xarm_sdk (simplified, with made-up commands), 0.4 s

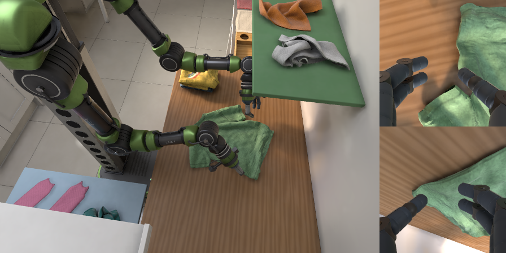R 615 -209 883, 37 13 -92, -65 75 -16, 40, tips 0 -29 146, 12 28 147, -12 28 147. L 700 95 867, 43 -10 -90, -34 -94 -6, 39, tips 0 29 146, 12 -27 147, -12 -27 147. Base. Camera 478 -573 1766, -7 51 -86, 99 14 0
right.set_servo_cartesian([615.3, -209.4, 883.0, -170.2, 21.0, -135.6])
right.set_gripper_position(267)
right.move_thumb(0.0, -28.9, 145.6)
right.move_index(11.5, 28.0, 146.5)
right.move_middle(-11.5, 27.5, 146.5)
left.set_servo_cartesian([699.6, 95.1, 866.6, -176.1, -25.7, -21.8])
left.set_gripper_position(262)
left.move_thumb(0.0, 28.7, 145.6)
left.move_index(11.5, -27.3, 147.0)
left.move_middle(-11.5, -27.4, 146.8)
base.move(0.0, 0.0, 0.0)

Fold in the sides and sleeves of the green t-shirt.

right.set_servo_cartesian([557.7, -199.1, 881.7, -176.9, 16.4, -152.9])
right.set_gripper_position(266)
right.move_thumb(0.0, -29.0, 145.6)
right.move_index(11.5, 27.3, 146.5)
right.move_middle(-11.5, 26.9, 146.5)
left.set_servo_cartesian([676.4, 102.4, 866.2, -173.4, -23.7, -29.9])
left.move_thumb(0.0, 28.8, 145.6)
left.move_index(11.5, -27.2, 146.9)
left.move_middle(-11.5, -27.1, 146.7)
base.move(0.2, 0.0, 0.0)
